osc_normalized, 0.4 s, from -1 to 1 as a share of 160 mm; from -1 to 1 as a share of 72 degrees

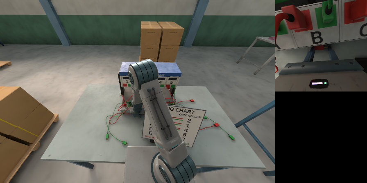R 444 158 14, 11 -1 -99, -8 -100 0, 45. Base. Camera 5 151 766, 71 1 -70, 1 -100 0

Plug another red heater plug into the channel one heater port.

[-0.106, 0.078, 0.035, 0.000, 0.000, 0.123, 0.29, 0.000, 0.000, 0.000]
